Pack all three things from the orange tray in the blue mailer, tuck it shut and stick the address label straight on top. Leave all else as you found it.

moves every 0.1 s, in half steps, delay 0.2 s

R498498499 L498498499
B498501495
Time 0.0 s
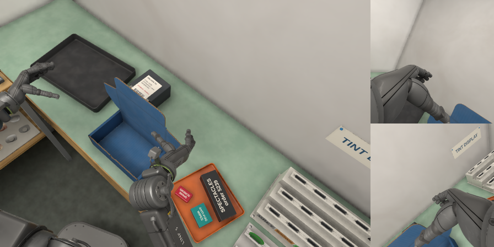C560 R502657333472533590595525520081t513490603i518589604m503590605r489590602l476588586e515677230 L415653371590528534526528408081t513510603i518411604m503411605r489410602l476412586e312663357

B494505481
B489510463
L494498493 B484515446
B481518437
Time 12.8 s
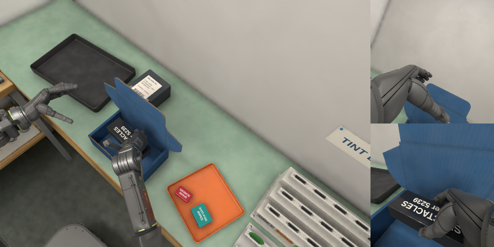C560 R464717357456582536564500577059t513505604i517579607m503575605r489575602l477589585e488700251 L432653352596528506498528404081t513510603i518411604m503411605r489410602l476412586e330663368

R501568498
R501566496500494500500
R501558496
R499546496
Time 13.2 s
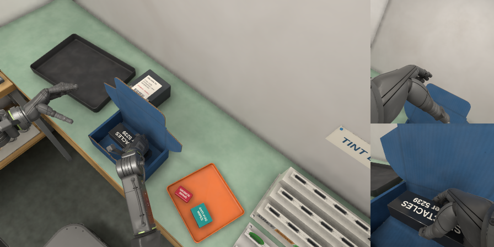C560 R464726356455582535562500579059t513505604i517579607m503575605r489575602l477589585e487703249 L432653352596528506498528404081t513510603i518411604m503411605r489410602l476412586e330663368

R499534496
R498524499
R500516498
R500512498500500500500
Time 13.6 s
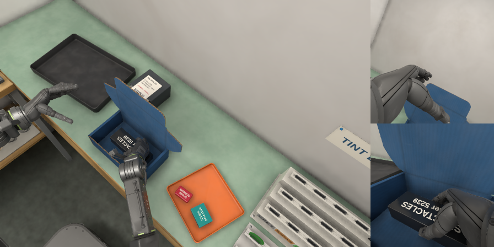C560 R464735356454582534560500580059t513505604i517579607m503575605r489575602l478589585e485706248 L432653352596528506498528404081t513510603i518411604m503411605r489410602l476412586e330663368

hold
hold
Rt498511500m500494500l498499501
hold
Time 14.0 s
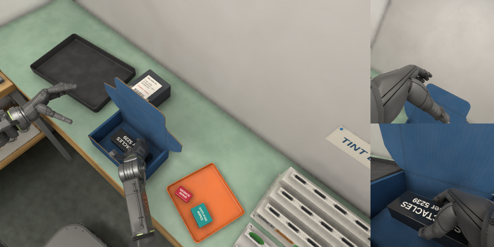C560 R464735356456583535560499580059t514505604i517579607m504574605r490574602l479590584e485707248 L432653351596528506498528404081t513510603i518411604m503411605r489410602l476412586e330663368

Rt497512500
R500510498t498509500m500496500l498500500
R500510498499500502500t499503500m500499500r500499500l499500500
Rt500499500i500501500m500501500r500501500l501500500
R500510498499500504500t500499500i500502500r500502500
R500508498501500506500t499499500i500502500m500502500r500503500
Rt499498500i500502500m500503500r500503500l500499501
R497504497501502504500t499493500i500503499m500508500r500506500l499499501
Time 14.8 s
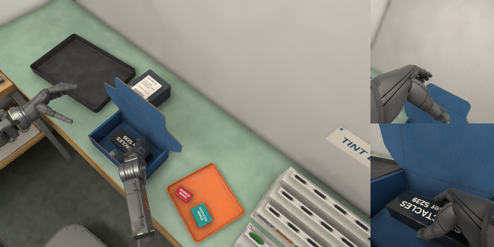C560 R465736356456583534560499580064t514502604i517581607m504575605r490575602l479591584e485707248 L432653352596528506498528404081t513510603i518411604m503411605r489410602l476412586e330663368

R497494497t499488499i500505499m500510501r500510500l498498502
R497482497t499491499i500506498m500508500l497497502
R497458497t499497499i500506498r499506500l497496503e512480505
R499434496500500502500t500501500i500504499
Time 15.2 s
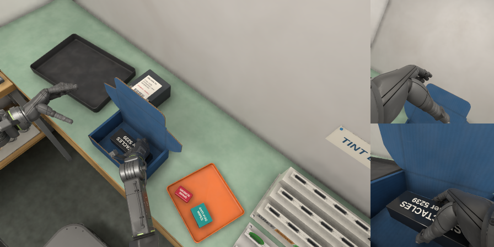C560 R465736356455582534560499580079t513492604i518584606m503584605r490584602l478590584e485707248 L432653352596528506498528404081t513510603i518411604m503411605r489410602l476412586e330663368

R501412494500498498500m500501500l499499501
R505404488499496494500i500499500l500501500
R520412479499490488500
R533428467498486482500
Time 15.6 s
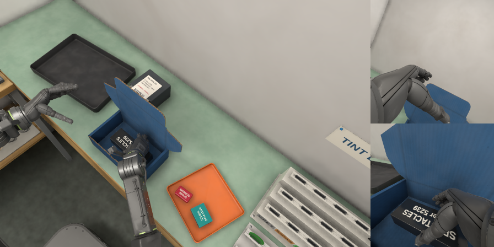C560 R465728356455582534560500580081t513492604i518589604m503586605r489588602l476587586e487703249 L432653352596528506498528404081t513510603i518411604m503411605r489410602l476412586e330662368

R548454451498478474500l500501499
R559476438496474466500
R567490430497470462500i500503499
R569498428496470460500
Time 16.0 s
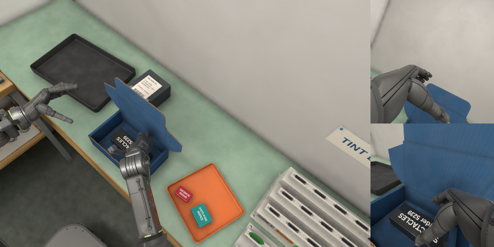C560 R470716351461587530553495585081t513492604i517584606m503587605r489588602l477586587e491697247 L432653352596528506498528404081t513510603i518411604m503411605r489410602l476412586e330662368

R569502430496468458500l500502499
R571504429494468458500l500501500
R571504429494468458500e516458432
R571502427496468458500
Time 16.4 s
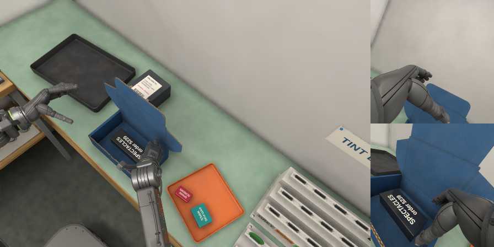C560 R482716340477594523536486592081t513492604i517584606m503587605r489588602l477586587e496691236 L432653351596528506498528404081t513510603i518411604m503411605r489410602l476412586e330662368

R571502427496468458500
R570504425496468458500
R571504427494470460500
R571504427494470460500
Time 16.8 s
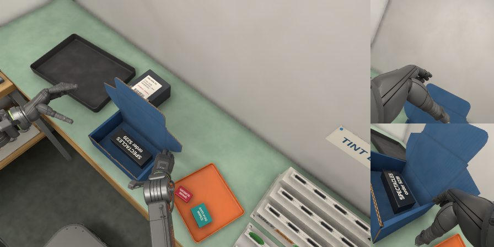C560 R494716329495598519516482597081t513492604i517585606m503587605r489588602l477586587e498685225 L432653352596528506498528404081t513510603i518411604m503411605r489410602l476412586e330662368

R569504428496470458500
R568506426496468458500
R568506426496468458500
R570504425496468458500
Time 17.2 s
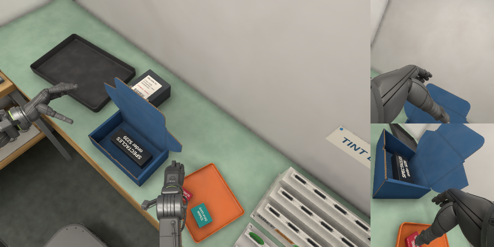C560 R506717318514598517496483598081t513492604i517585606m503587605r489588602l477586587e498680214 L432653351596528506498528404081t513510603i518411604m503411605r489410602l476412586e330662368

R571504427496470458500
R571506427496470458500
R569508428494470458500
R565512431494470460500
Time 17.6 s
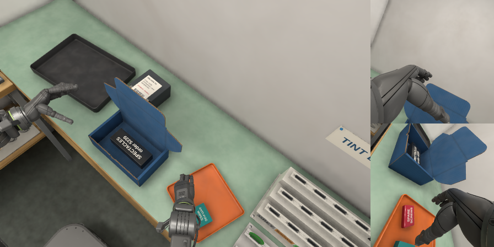C560 R516718308530593519478487597081t513492604i517585606m503587605r489588602l477586587e496675205 L432653351596528506498528404081t513510603i518411604m503411605r489410602l476412586e330663368

R557518439495474464500
R545526450497480472500
R531534466497486480500
R518534479
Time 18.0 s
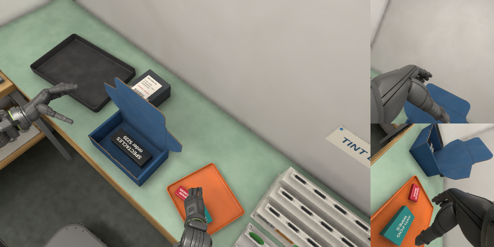C560 R528720297547585524460496591081t513492604i517585606m503587605r489588602l477586587e494671198 L432653351596528506498528404081t513510603i518411604m503411605r489410602l476412586e330663368

R506526490499496494500
hold
hold
hold
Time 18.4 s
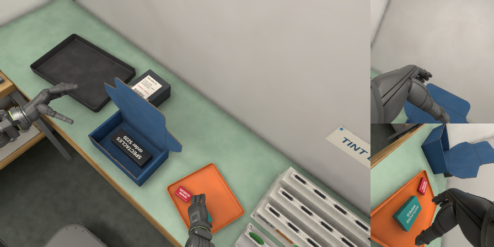C560 R532725293551582526455500589081t513492604i517585606m503587605r489588602l477586587e493671196 L432653351596528506498528404081t513510603i518411604m503411605r489410602l476412586e330663368

R498498499
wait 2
R496510501
R494522501
R493538504
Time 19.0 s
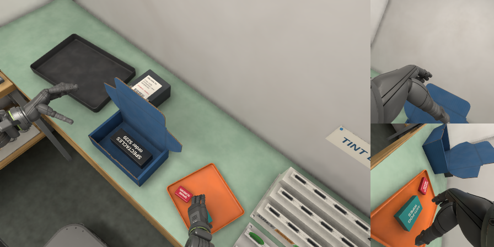C560 R532726293551582526455500589081t513492604i517585605m503587605r489588602l477586587e493671196 L432653351596528506498528404081t513510603i518411604m503411605r489410602l476412586e330663368

R493548504500498500500
R493552504
R494550501
R496540501
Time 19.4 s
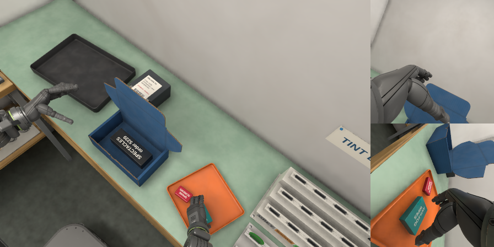C560 R532730294551582526455500589081t513492604i517585605m503587605r489588602l477586587e493673197 L432653351596528506498528404081t513510603i518411604m503411605r489410602l476412586e330663368

R496530499
hold
hold
hold
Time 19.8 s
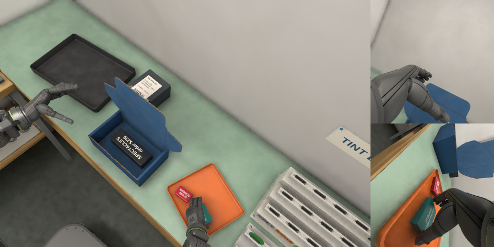C560 R531738294551582526455500589081t513492604i517585605m503587605r489588602l477586587e494676199 L432653351596528506498528404081t513510603i518411604m503411605r489410602l476412586e330663368

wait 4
R496498501
hold
hold
hold
R498498500501500498500t500506501i500499500m500497500r500497500
Rt500508501i500497500m500495500r500495500l500498501
R498498499500500500500i500498500m500495500
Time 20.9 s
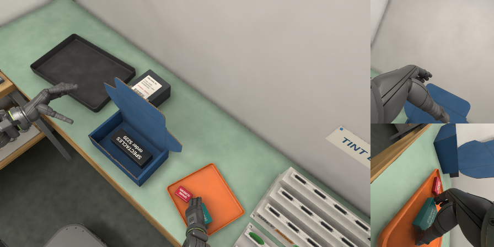C560 R531739294551582526455500589081t513492604i517585605m503587605r489588602l477586587e494676199 L432653351596528506498528404081t513510603i518411604m503411605r489410602l476412586e330663368

R496498499499500502500t499500500i500505499m500495500r500495500
Rm500495500r500495500
R498498500500500500500m500495500r500495500
R498498500500500500500m500495500r500495500
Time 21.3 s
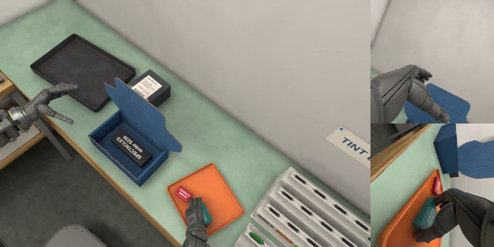C560 R531739294551582526455500589074t513496604i517583606m503582605r489582602l477584588e494676199 L432653351596528506498528404081t513510603i518411604m503411605r489410602l476412586e330663368

Rm500495500r500495500
Rt500503501i500501500m500499500r500499500l500498501
Rt500508501i500499500r500501500l500494503
R498496499500500498500t501514502i500496501m500499500
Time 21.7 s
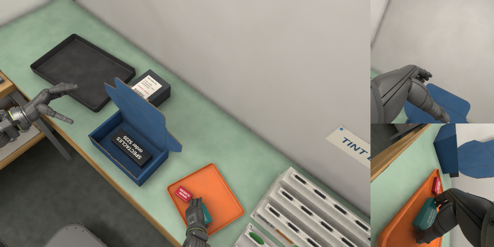C560 R531739294551582526455500589074t512495604i517586605m504577605r489577602l477584588e494676199 L432653351596528506498528404081t513510603i518411604m503411605r489410602l476412586e330663368

R498494499t501514501i500495501m500496500
R498486499t500510501i500496501m500494500
R496474501i500496501m500491500
R491462504l500499500
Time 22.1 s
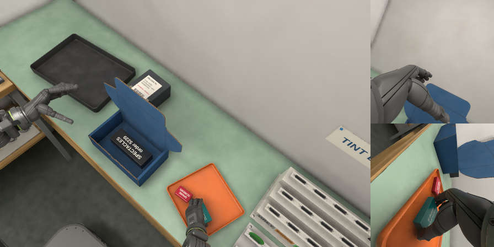C560 R531738294551582526455500589069t513500605i517583606m503579605r489577602l477579590e494676199 L432653351596528506498528404081t513510603i518411604m503411605r489410602l476412586e330663368

R482452513500498500500
R467448526500496500500t499510501
R451446543500492500500
R429450563500490500500
